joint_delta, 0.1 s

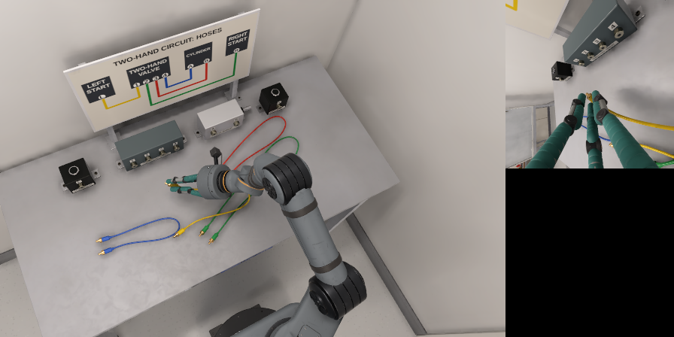R joints 60 -66 54 111 -42 -48 -121, 631 70 112, 50 59 -63, 44 -80 -40, 17. Torso joints 818. Camera 175 185 1326, 30 -27 -91, -46 -88 11

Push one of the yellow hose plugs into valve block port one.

R508407493513712531428483
